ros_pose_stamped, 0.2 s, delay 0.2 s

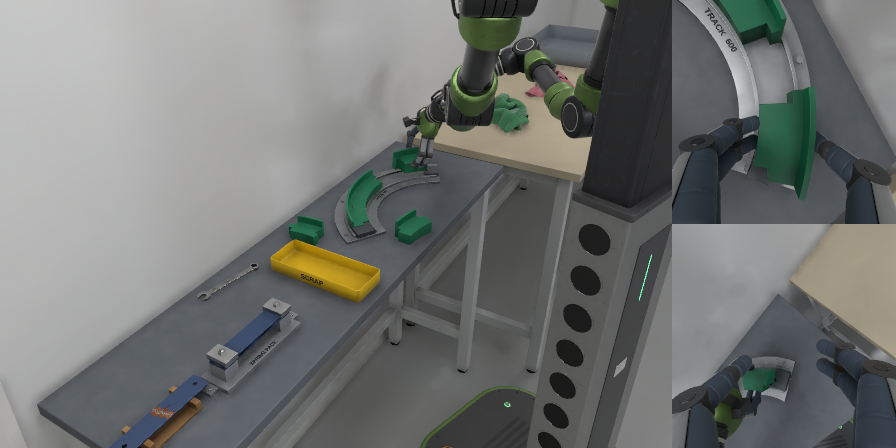R 580 -327 202, 59 13 -80, -35 -85 -40, 70, tips 0 -44 146, 12 43 146, -12 43 146. L 600 -159 68, 27 21 -94, 90 -39 18, 49, tips 0 32 145, 12 -33 147, -12 -34 147. Base. Camera -567 1112 880, 66 -55 -52, -65 -76 -3
right_pose: {position: {x: 0.5796, y: -0.3273, z: 0.2024}, orientation: {x: -0.919, y: 0.233, z: -0.283, w: 0.144}}
right_gripper: {position: 0.0701}
right_thumb: {thumb_x: 0.0000, thumb_y: -0.0442, thumb_z: 0.1455}
right_index: {index_x: 0.0115, index_y: 0.0430, index_z: 0.1465}
right_middle: {middle_x: -0.0115, middle_y: 0.0430, middle_z: 0.1465}
left_pose: {position: {x: 0.5995, y: -0.1589, z: 0.0685}, orientation: {x: -0.816, y: -0.551, z: -0.174, w: 0.009}}
left_gripper: {position: 0.0485}
left_thumb: {thumb_x: 0.0000, thumb_y: 0.0322, thumb_z: 0.1448}
left_index: {index_x: 0.0115, index_y: -0.0328, index_z: 0.1466}
left_middle: {middle_x: -0.0115, middle_y: -0.0340, middle_z: 0.1466}
base: {forward: 0.0000, left: 0.0000, turn_left: 0.000}

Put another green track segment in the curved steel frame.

right_pose: {position: {x: 0.5797, y: -0.3274, z: 0.2025}, orientation: {x: -0.919, y: 0.233, z: -0.283, w: 0.144}}
right_gripper: {position: 0.0703}
right_thumb: {thumb_x: 0.0000, thumb_y: -0.0444, thumb_z: 0.1455}
right_index: {index_x: 0.0115, index_y: 0.0426, index_z: 0.1468}
right_middle: {middle_x: -0.0115, middle_y: 0.0426, middle_z: 0.1468}
left_pose: {position: {x: 0.6007, y: -0.1585, z: 0.0612}, orientation: {x: -0.815, y: -0.555, z: -0.165, w: 0.015}}
left_gripper: {position: 0.0339}
left_thumb: {thumb_x: 0.0000, thumb_y: 0.0085, thumb_z: 0.1374}
left_index: {index_x: 0.0115, index_y: -0.0133, index_z: 0.1418}
left_middle: {middle_x: -0.0115, middle_y: -0.0128, middle_z: 0.1418}
